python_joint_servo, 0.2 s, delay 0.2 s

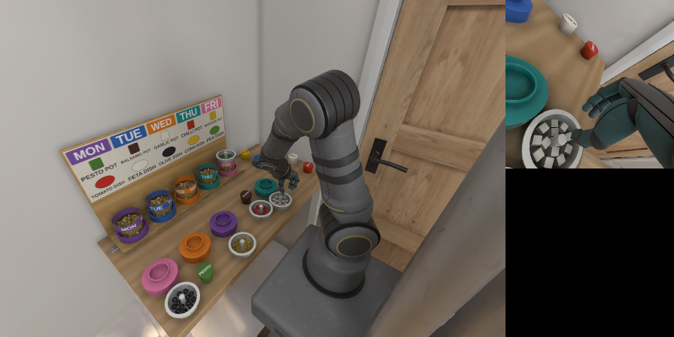R joints -35 15 -55 136 -43 37 117, 318 -195 938, 0 0 -100, -17 -99 0, 29, tips 12 19 104, 18 60 106, 3 60 105. Torso joints 586. Base. Camera 2 372 1486, 53 -62 -58, -77 -64 -2
arm.servo_j([-0.613, 0.256, -0.967, 2.382, -0.759, 0.646, 2.039])
arm.gripper.move(0.029)
arm.move_thumb(0.012, 0.019, 0.104)
arm.move_index(0.018, 0.060, 0.106)
arm.move_middle(0.003, 0.060, 0.105)
torso.move(0.586)
base.move(0.000, 0.000, 0.000)

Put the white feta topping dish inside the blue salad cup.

arm.servo_j([-0.638, 0.268, -0.940, 2.375, -0.732, 0.668, 2.064])
arm.move_thumb(0.012, 0.018, 0.104)
